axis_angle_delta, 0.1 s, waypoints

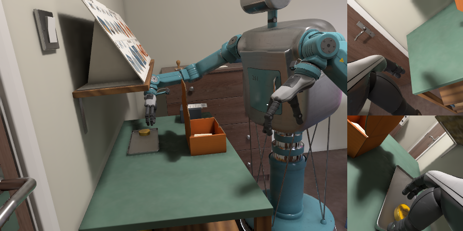R 582 -281 815, 13 18 -98, 48 85 22, 65, tips 15 7 125, 21 86 126, 4 87 125. L 419 382 942, 0 0 -100, -100 0 0, 96, tips 15 12 123, 21 -106 124, 4 -106 125. Base. Camera 959 908 1205, -37 -89 -28, -91 41 -9

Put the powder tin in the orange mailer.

right position: 4.4 0.6 0.0; rotation: 0.95 -0.11 -0.30 3.5; gripper: 6.5; thumb: 0.0 0.0 0.0; index: 0.0 0.0 0.0; middle: 0.0 0.0 0.0
left position: 0.0 0.0 0.0; rotation: -1.00 0.04 -0.08 0.1
base: 0.0 0.0 0.0
